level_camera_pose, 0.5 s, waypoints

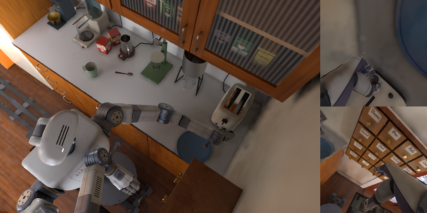R -128 1031 121, 0 100 0, 83 0 -56, 96, tips 15 -12 123, 21 106 124, 4 106 125, -13 107 122, -28 104 102. L 436 1334 451, 18 58 80, -73 -46 50, 18, tips 16 -24 124, 15 -70 125, 7 -44 67, -10 -40 60, -22 -40 54. Base. Camera 1376, 2 91 42, 100 -2 0
R468758280500600500583500444096t500500500i500500500m500500500r500500500l500500500 L609834363518558580427454550018t500500500i500500500m500500500r500500500l500500500 B500500500

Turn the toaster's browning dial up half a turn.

L608833363555564554420522556018m499501507r500500504l501501505
